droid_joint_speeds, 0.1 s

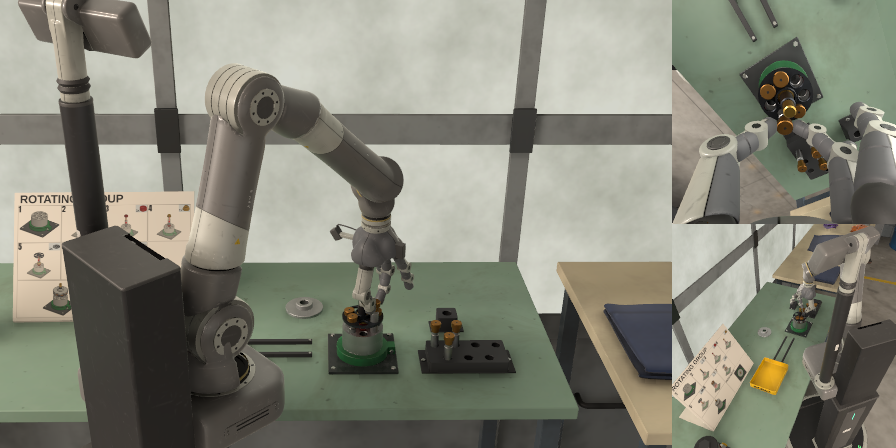R joints 1 8 3 124 -13 53 -29, 481 18 154, 4 2 -100, 96 28 5, 18, tips 0 -21 175, 30 95 176, 0 21 178, -30 98 175. Torso joints 760. Camera -634 -1078 1088, 61 66 -44, 74 -67 1

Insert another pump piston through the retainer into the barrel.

[0.00, -0.06, 0.00, -0.02, -0.02, 0.09, -0.03, 0.85, 0.000, -0.015, 0.001, 0.000, 0.000, 0.000, 0.000, 0.019, 0.002, 0.000, 0.000, 0.000, 0.001]
